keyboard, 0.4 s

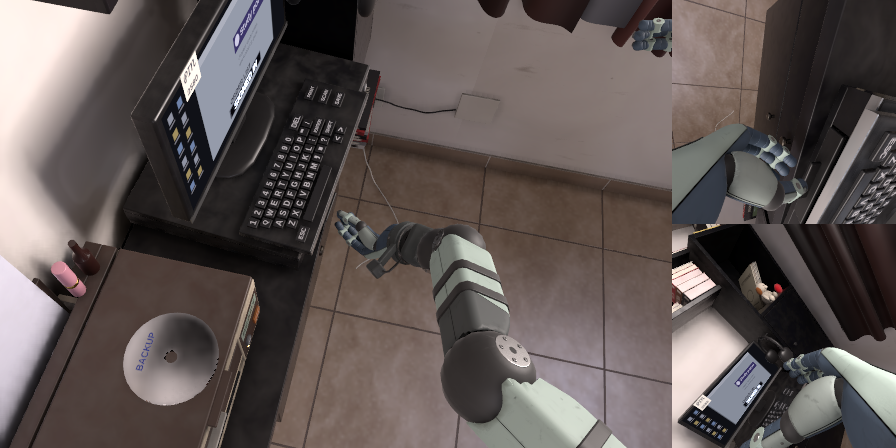R 385 461 478, -98 10 -15, -13 19 97, 81, tips 13 -10 103, 18 89 104, 3 90 105, -11 90 102. L 43 848 474, -74 3 67, -2 -100 2, 15, tips 13 -26 105, 18 -53 105, 3 -53 105, -10 -54 102. Camera 880, 3 88 48, 100 -4 0

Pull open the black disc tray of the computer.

L> a19 f3 w11 x1
